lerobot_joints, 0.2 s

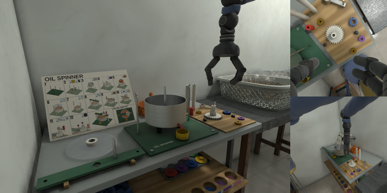R joints 118 55 -126 128 -68 7 -50, 586 -310 209, -2 6 -100, -87 -49 -1, 74, tips 0 -56 177, 15 41 171, -15 41 171. Torso joints 738. Base. Camera 348 505 353, 65 -72 -25, -75 -66 -4
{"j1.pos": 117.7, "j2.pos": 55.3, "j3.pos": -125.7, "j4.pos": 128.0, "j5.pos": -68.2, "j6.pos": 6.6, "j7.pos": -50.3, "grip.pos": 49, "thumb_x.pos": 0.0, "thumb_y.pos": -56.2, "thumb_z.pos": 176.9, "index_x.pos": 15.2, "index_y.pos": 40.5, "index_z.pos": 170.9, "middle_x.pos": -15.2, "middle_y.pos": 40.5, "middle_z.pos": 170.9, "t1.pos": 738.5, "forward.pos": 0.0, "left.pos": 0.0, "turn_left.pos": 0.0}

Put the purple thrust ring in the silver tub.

{"j1.pos": 117.6, "j2.pos": 60.4, "j3.pos": -127.9, "j4.pos": 129.5, "j5.pos": -68.6, "j6.pos": 5.2, "j7.pos": -58.1, "grip.pos": 37, "thumb_x.pos": 0.0, "thumb_y.pos": -47.2, "thumb_z.pos": 174.9, "index_x.pos": 15.2, "index_y.pos": 29.5, "index_z.pos": 159.9, "middle_x.pos": -15.2, "middle_y.pos": 29.5, "middle_z.pos": 159.9, "t1.pos": 738.3, "forward.pos": 0.0, "left.pos": -0.1, "turn_left.pos": 0.0}
